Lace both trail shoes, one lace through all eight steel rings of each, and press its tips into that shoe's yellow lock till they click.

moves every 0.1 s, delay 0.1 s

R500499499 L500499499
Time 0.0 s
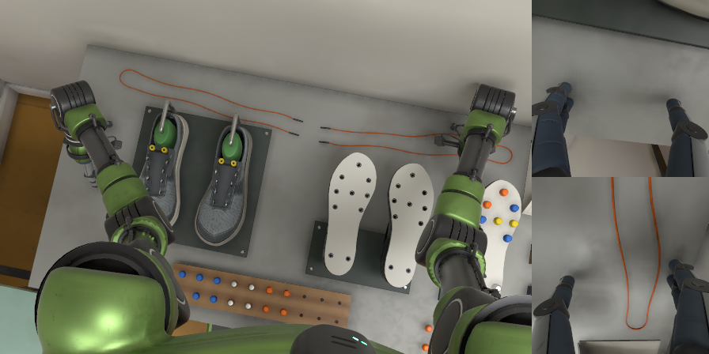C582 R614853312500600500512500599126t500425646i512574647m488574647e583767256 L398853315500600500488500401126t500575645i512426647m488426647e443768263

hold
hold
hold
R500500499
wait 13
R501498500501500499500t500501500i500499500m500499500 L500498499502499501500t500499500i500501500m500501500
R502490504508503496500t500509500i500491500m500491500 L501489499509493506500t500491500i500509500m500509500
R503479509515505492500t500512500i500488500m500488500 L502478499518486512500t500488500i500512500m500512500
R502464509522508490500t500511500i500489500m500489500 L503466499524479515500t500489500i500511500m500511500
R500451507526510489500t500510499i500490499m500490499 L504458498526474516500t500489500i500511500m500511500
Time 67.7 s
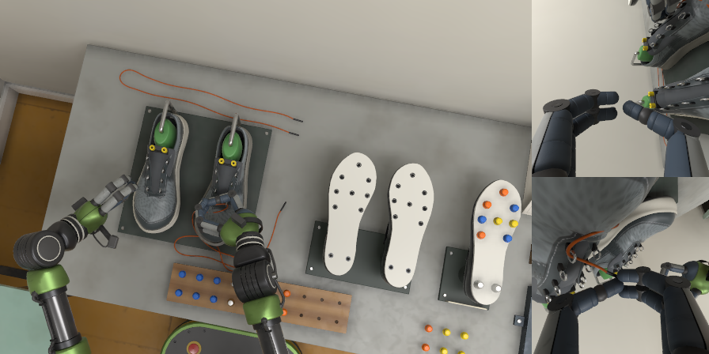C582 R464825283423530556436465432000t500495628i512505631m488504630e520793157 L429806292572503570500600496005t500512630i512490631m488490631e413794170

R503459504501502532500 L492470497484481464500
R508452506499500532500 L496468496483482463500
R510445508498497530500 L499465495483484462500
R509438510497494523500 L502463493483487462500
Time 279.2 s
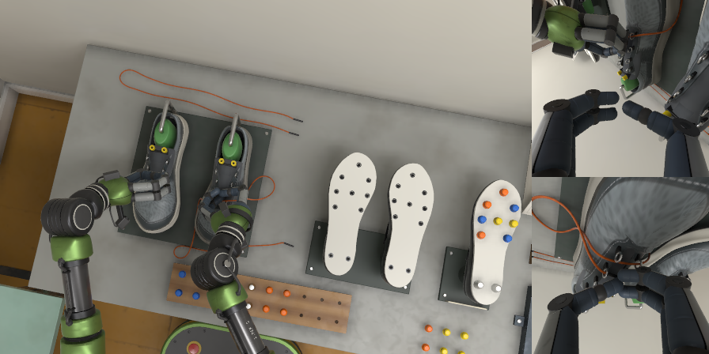C582 R471833288465571562414503449000t500495628i512506631m488504630e512790167 L445812295589530534459584535004t500511629i512490631m488490630e412792184

R488482497504499525500t500501500i500498499m500499500 L477482502481474467500
R491479499503501530500 L479482501481475466500
R493475501503502532500 L481481500481476466500
R494472502503501532500 L484479499480477465500
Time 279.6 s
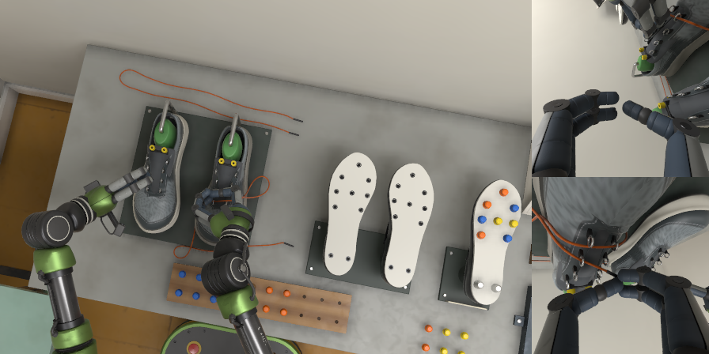C582 R467826288445554564418477448000t500495629i512506631m488504630e515791163 L437806296582504557490599506004t500511629i512490631m488489630e412793179

R496469502502501532500 L485477498479478465500
R499464502502500532500 L488475496479480464500
R502459503501499532500 L490473495479481464500
R506453504500496531500 L494472493478483463500
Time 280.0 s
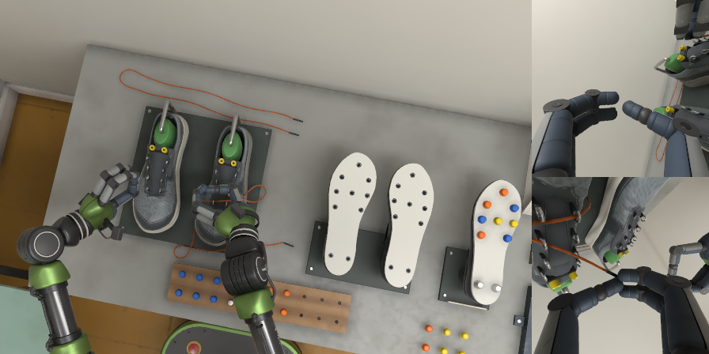C582 R465814289429529565431449448000t500495629i512506631m488504630e518792161 L432797296564489576534593485004t500511629i512490631m488489630e413793172

R509447505498493530500 L497470492478485462500
R507441506497488524500 L500468490478488461500
R502437507496483518500 L502466489478491461500
R494434507495479511500 L504464488477495460500
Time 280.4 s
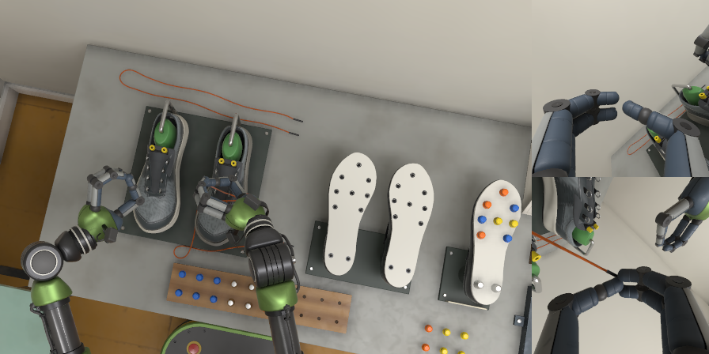C582 R467795292417508555456429444000t500495629i512506631m488504630e520791167 L431786293544486589574562473004t500511629i512490631m488489630e415794165

R489434506495476506500 L504463487477499460500
R485434505495474503500 L504461487476502461500
R484435505495473501500 L504461486476505461500
R484435505495474501500 L504460486475509462500
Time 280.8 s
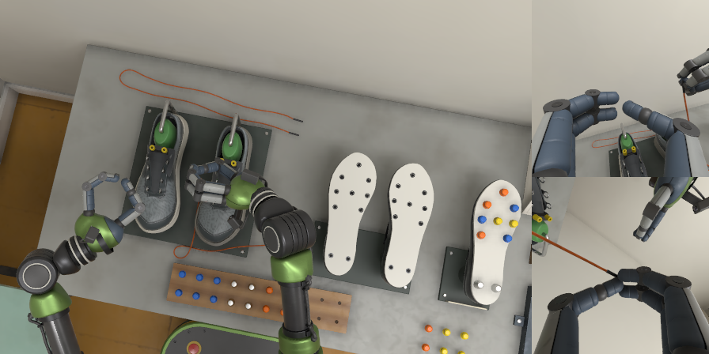C582 R462773293404506529477424440000t500495629i512506631m488504630e519784185 L432774289539492592592513462004t500511629i512490631m488489630e415794163

R484435505495476501500 L504460486475512463500
R484436505495479501500 L503460487475515464500
R484438504496482501500 L503460487475517466500
R486444503497486500500 L503460488475521468500
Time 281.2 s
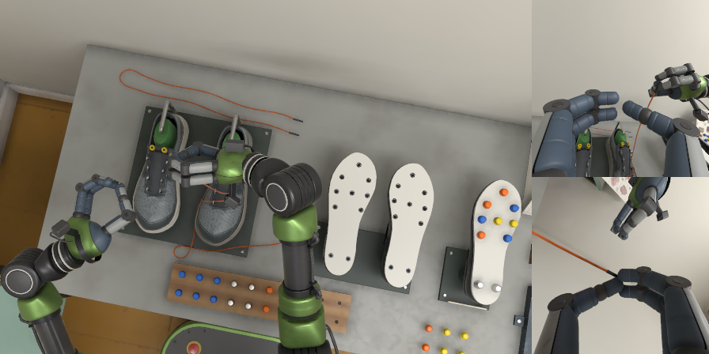C582 R456751295400506503494420440000t500495629i512506631m488504630e518771205 L433760285551499586579461453004t500511629i512490631m488489630e414794166

R488451502498490500500 L504460488476524470500
R490460502499494500500 L507461491476527472500
R493469501 L512463495477528475500
R497484500 L524472506482523481500
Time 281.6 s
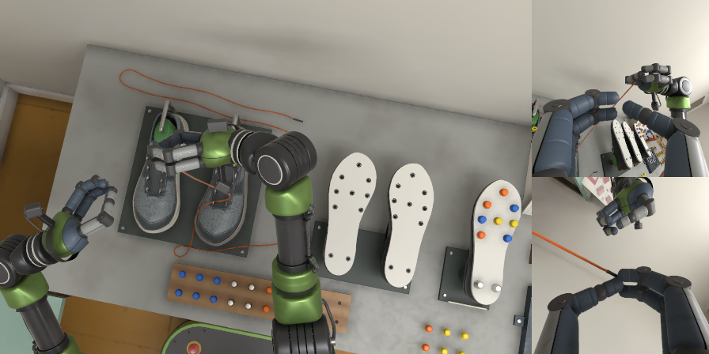C582 R452736296400506493499419442000t500495629i512506631m488504630e516762215 L436747282574500567544425451004t500511629i512490631m488489630e411793177

R500496499 L535481516489515488500
R502503499 L538490520495507494500
L534495518
L521498511
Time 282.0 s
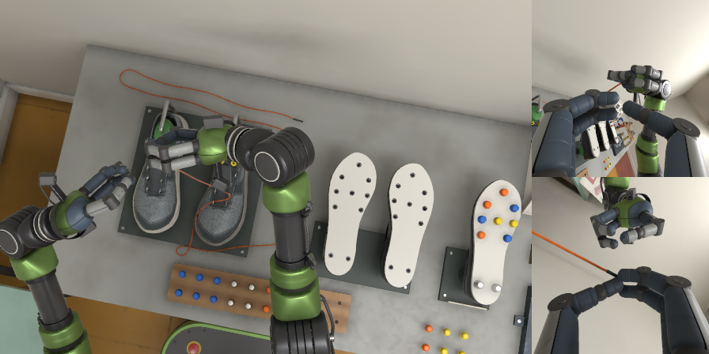C582 R452736296400506493500419442000t500495629i512506631m488504630e516761215 L447742288583497556528416454004t500511629i512490631m488489630e411791186

L510499504
hold
R500499498
hold
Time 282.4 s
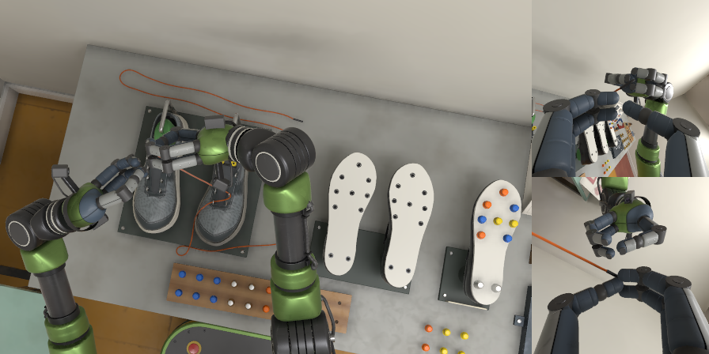C582 R452736296400506493499419441000t500495629i512506631m488504630e516761215 L450742289583497556529416454004t500511629i512490631m488489630e411791187

hold
hold
hold
hold
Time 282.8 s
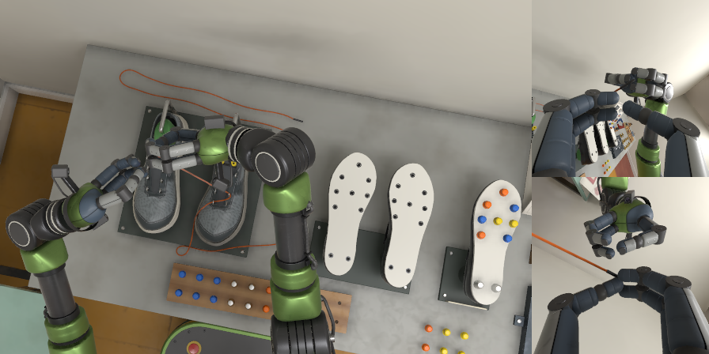C582 R452736296400506493500419442000t500495629i512506631m488504630e516761215 L450742289583497556529416454004t500511629i512490631m488489630e411791187

hold
hold
hold
hold
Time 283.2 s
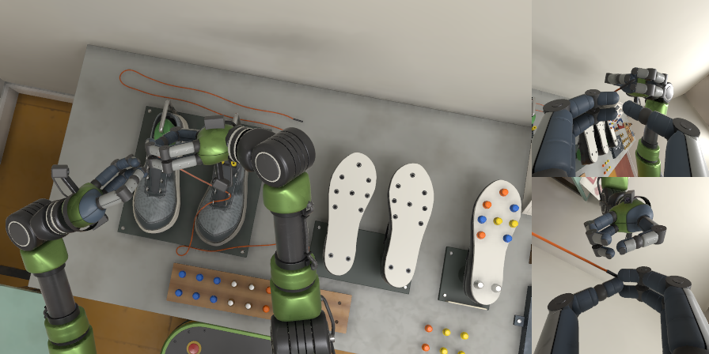C582 R452736296400506493499419442000t500495629i512506631m488504630e516761215 L450742289583497556529416454004t500511629i512490631m488489630e411791187

hold
hold
hold
hold
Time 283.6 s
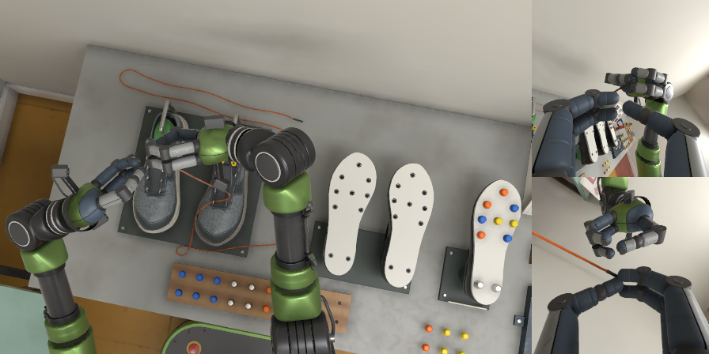C582 R452736296400506493499419442000t500495629i512506631m488504630e516761215 L450742289583497556529416454004t500511629i512490631m488489630e411791187

hold
L502499502502506501500
L504499505504513501500
L505499508506517501500
L505499508507519500500
L506499508508519500500
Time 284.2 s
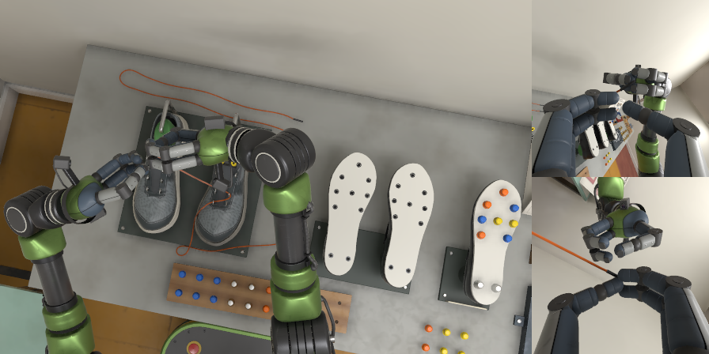C582 R452736296400506493499419442000t500495629i512506631m488504630e516761215 L451742291590495544522419446004t500511629i512490631m488489630e410788197

L507498507507518500500
L510498506505513501500
L512498504503507501500
L510498501
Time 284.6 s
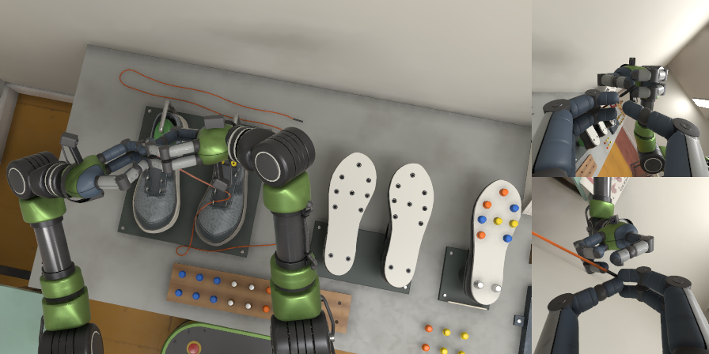C582 R452736296400506493499419442000t500495629i512506631m488504630e516762215 L453742294596493526511423437004t500511629i512490631m488489630e409783208

hold
L502499498500500500500
L501499499t500496500i500504500m500504500
Lt500495500i500505500m500505500
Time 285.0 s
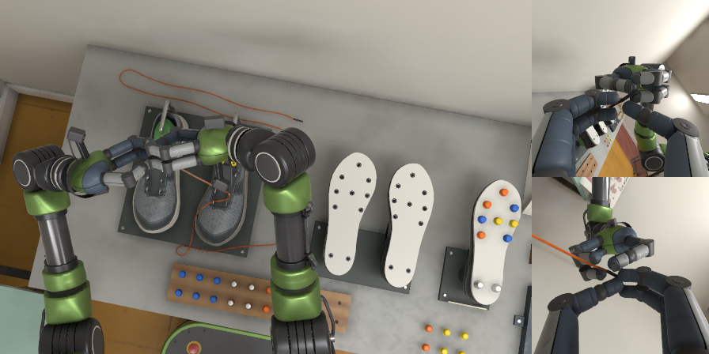C582 R452736296400506493499419442000t500495629i512506631m488504630e516762215 L455742294597493524510424436003t500511629i512490631m488490630e409783209

Lt500495500i500505500
Lt500495500i500505500m500505500
Lt500500499i500501500m500505500
Lt500501499m500505500
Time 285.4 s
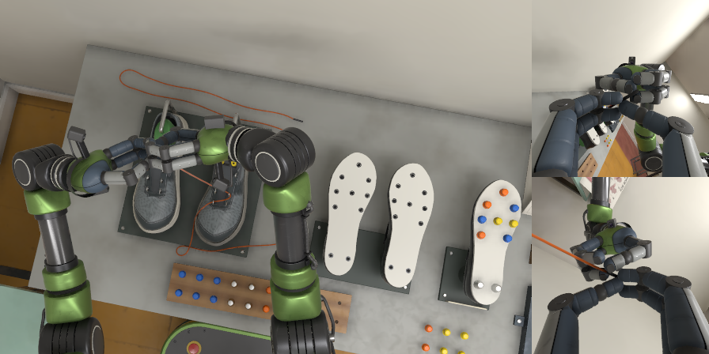C582 R452736296400506493499419442000t500495629i512506631m488504630e516761215 L455742294597493524510424436000t500506630i512494632m488495631e409783209

Lt500498499i500502499m500500499
Lt500495498i500504498m500500499
Lm500500499
hold
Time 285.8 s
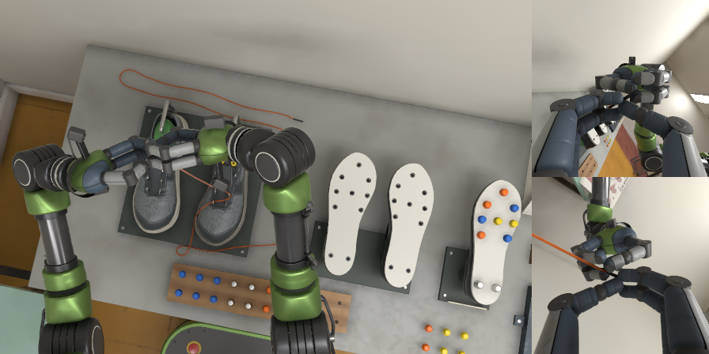C582 R452736296400506493499419442000t500495629i512506631m488504630e516761215 L455742294597493524510424436000t500505629i512495631m488496630e409783209

Lm500502499
hold
hold
hold
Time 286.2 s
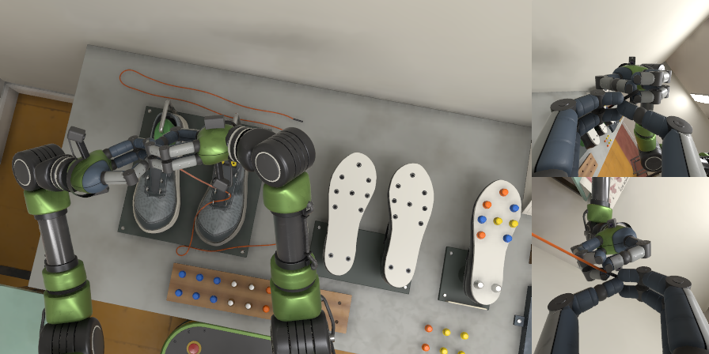C582 R452736296400506493499419442000t500495629i512506631m488504630e516761215 L455742294597493524510424436000t500505629i512495631m488496630e409783209

L501499498
hold
hold
L501499498
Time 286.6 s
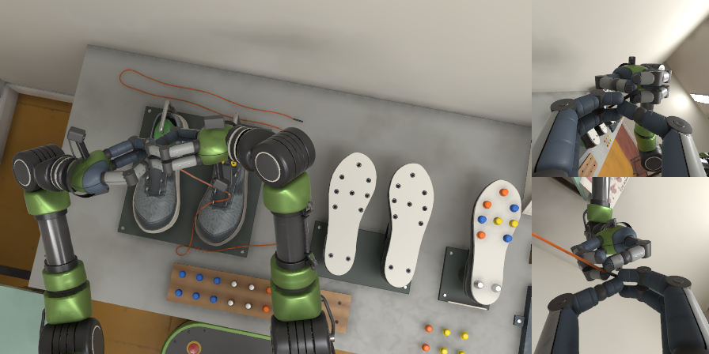C582 R452736296400506493499419442000t500495629i512506631m488504630e516761215 L455742294597493524510424436000t500505629i512495631m488496630e409783209

hold
hold
hold
hold
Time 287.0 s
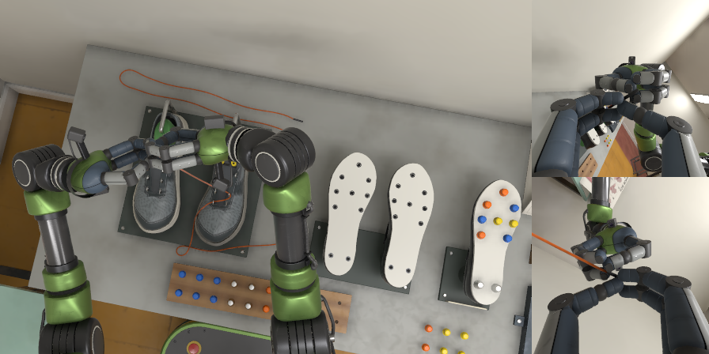C582 R452736296400506493499419442000t500495629i512506631m488504630e516761215 L455742294597493524510424436000t500505629i512495631m488496630e410783209

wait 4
Rt500499500i500499499m500501500
Rt500496500i500502499m500503500
Rt500495501i500504500m500505500
Rt500495501i500504500
hold
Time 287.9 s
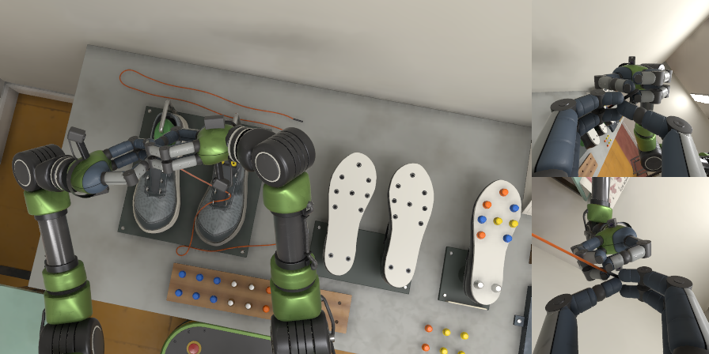C582 R452736296400506493499419442000t500492629i512508630m488507630e516761215 L455742294597493524510424436000t500505629i512495631m488496630e410783209

Rt500497501i500501500
Lt500499499i500502498m500501499
R503499498 L500499499
R511499499t500498501 L495502500501499503500i500502499
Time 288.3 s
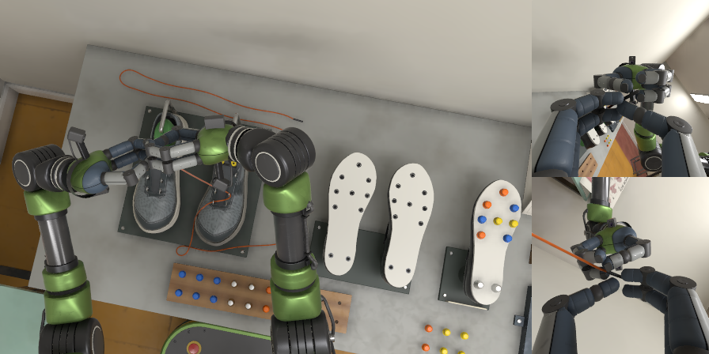C582 R452735296400506493499419441003t500490629i512510631m488509630e516761215 L455742294597493524510424436000t500505629i512495631m488496630e409783209

R521500499 L492507505501498507500
R531504500501503498500 L497515515502495514500
R538511499502507496500t500501500 L505524525503493521500
R544520499504512492500 L511535528505491528500
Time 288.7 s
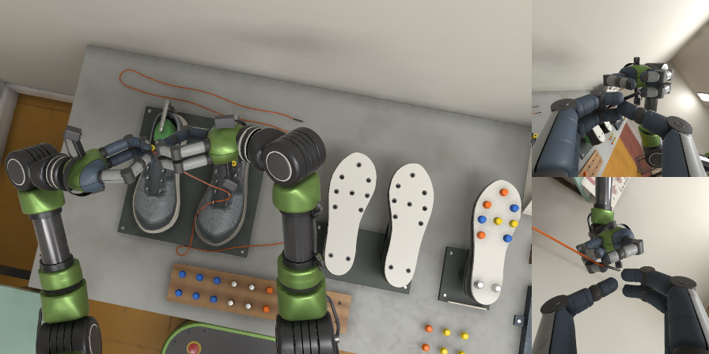C582 R459737296400507495497419441004t500488630i512510631m488509630e520763214 L453746297596502528520426436000t500505629i512495631m488496630e408781212

R546529498504515489500 L512544525506490532500
R544538496503516487500 L509552518506489534500
R539546494500516485500 L506558512505489535500t500499500m500501500
R532553493498514485500 L504562508504491536500
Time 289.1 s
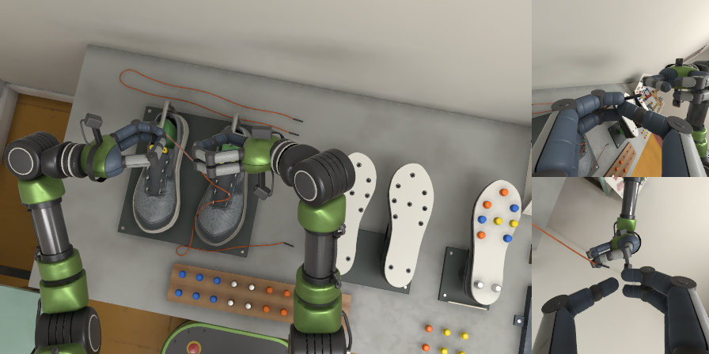C582 R475747297403519513477423440003t500489630i512510631m488509630e524771205 L457762306585534539552443436000t500505629i512496631m488496630e410780213

R525557492495512485500 L504564507503493536500
R521560492494511485500 L504565507502495537500
R519560491493510485500 L504566507501497537500
R518561491493510484500 L504565505499499537500
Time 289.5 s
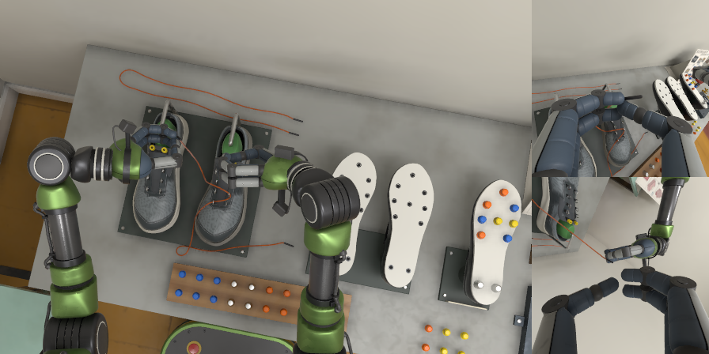C582 R484768295411537525455427449003t500489630i512510631m488509630e524778196 L457785310561564547575473440000t500505629i512496631m488496630e414781212

R518560491493510485500 L503563501498502537500
R517558491493510485500 L502559493499503537500
R516554491494509486500 L500556484500505536500t500498499
R514548492495508488500 L499553473502506536500
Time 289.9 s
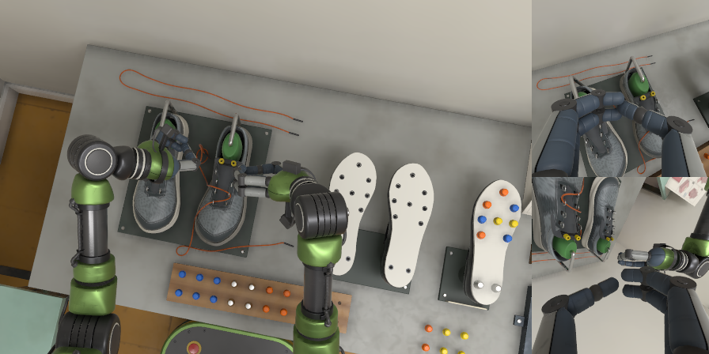C582 R490789293422554531437432461003t500489630i512510631m488509630e523783189 L458808310529585545579505439000t500505629i512496631m488496630e420781211

R512541493495507489500 L499549465504507534500i500502499
R510533495496506491500 L504546465504506528500t500498499m500502499
R508525496497504493500 L509542471503504521500
R505516497 L514534481502502512500t500499500i500501500m500501500
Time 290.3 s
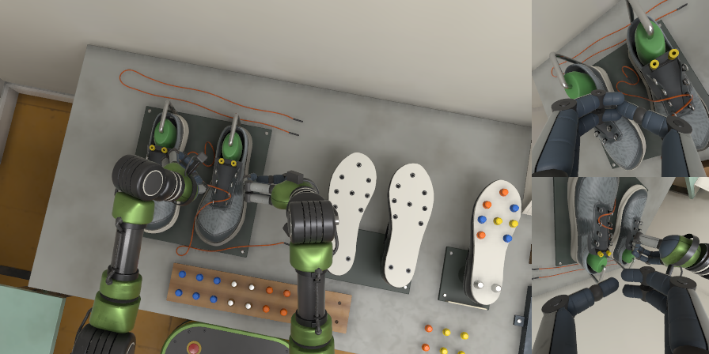C582 R495803291432565534427439470003t500489630i512510631m488509630e522785185 L458825299499589546566535434000t500505629i512496631m488496630e425786202

R502507498499501498500 L515526489
L510515495
Lt500499499i500501499
L501501498500500500500
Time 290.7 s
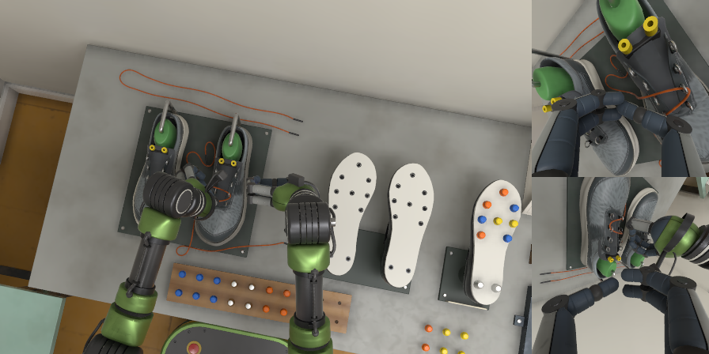C582 R496806291434567534425441472003t500489630i512510631m488509630e522785184 L462834296493588547562541433000t500505630i512496631m488495631e427786199

hold
hold
hold
hold
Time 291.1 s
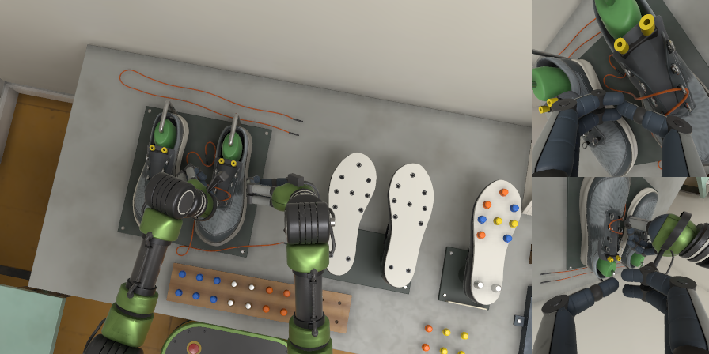C582 R495806290434568534425441472003t500489630i512510631m488509630e522785184 L462834295493588547562541433000t500505629i512496631m488495631e427786199

hold
hold
hold
hold
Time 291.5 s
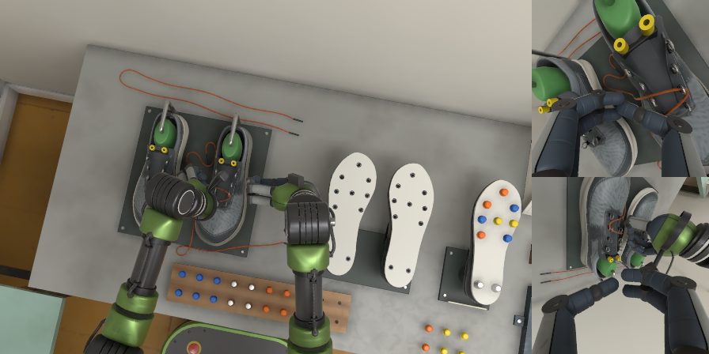C582 R496806291434567534425441472003t500489630i512510631m488509630e522785184 L462834295493588547562541433000t500505629i512496631m488495631e427786199

hold
hold
hold
hold
